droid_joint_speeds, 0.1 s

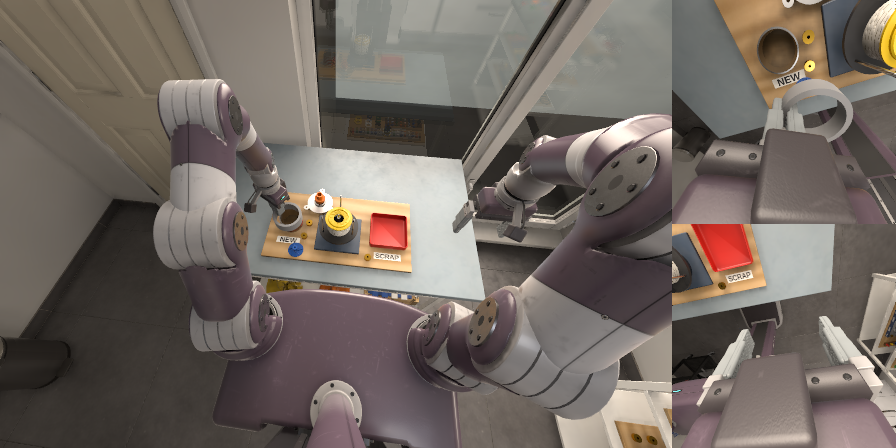R joints 21 -5 23 115 0 47 -22, 332 -295 363, 0 0 -100, 0 -100 0, 94. L joints 10 31 21 104 2 23 -42, 428 249 195, 1 -1 -100, -50 -87 0, 8. Torso joints 845. Base. Head 7 60. Camera 8 8 884, 49 6 -87, 12 -99 0

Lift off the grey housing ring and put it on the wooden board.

[0.00, 0.00, 0.00, 0.00, 0.00, 0.00, 0.00, 0.00, 0.48, 0.55, 0.21, -0.31, 0.05, -0.45, -0.52, 1.00, 0.000, 0.000, 0.000, 0.00, 0.00, 0.00]
